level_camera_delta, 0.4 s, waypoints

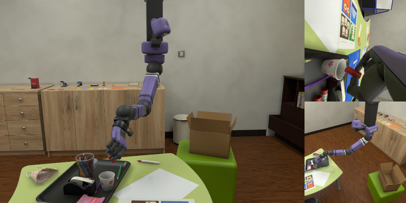R -182 417 865, -60 70 -39, 55 0 -84, 0, tips 17 35 104, 18 61 105, 7 32 71, -8 29 65, -17 31 57. Base. Camera 1187, 0 20 98, 100 1 0

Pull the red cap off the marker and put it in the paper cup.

R488509471497498504501t500502498i501494497m500500501r499500500l501500502 B500500500
